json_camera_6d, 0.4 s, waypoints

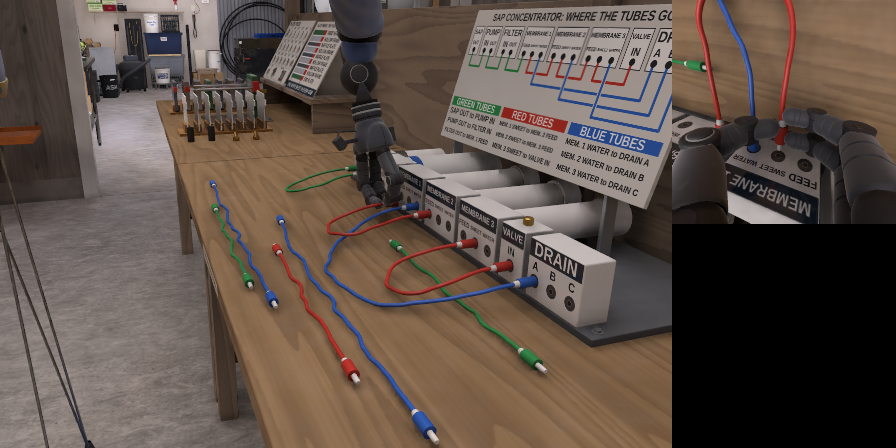R 102 -39 1213, 21 97 10, -35 -2 94, 4, tips 0 -17 159, 15 7 161, -15 11 161. Base. Camera 391, 0 -95 -32
{"arm": {"position": [0.102, -0.039, 1.213], "rotation": [-0.911, 0.234, -0.339, -0.352, -0.018, 0.936], "gripper": 0.004, "thumb": [0.000, -0.017, 0.159], "index": [0.015, 0.007, 0.161], "middle": [-0.015, 0.011, 0.161]}, "base": [0.000, 0.000, 0.000]}

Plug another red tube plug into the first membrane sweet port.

{"arm": {"position": [0.117, -0.042, 1.218], "rotation": [-0.911, 0.233, -0.340, -0.353, -0.018, 0.935], "gripper": 0.000, "thumb": [0.000, -0.004, 0.152], "index": [0.015, -0.005, 0.154], "middle": [-0.015, 0.001, 0.154]}, "base": [0.000, 0.000, -0.001]}
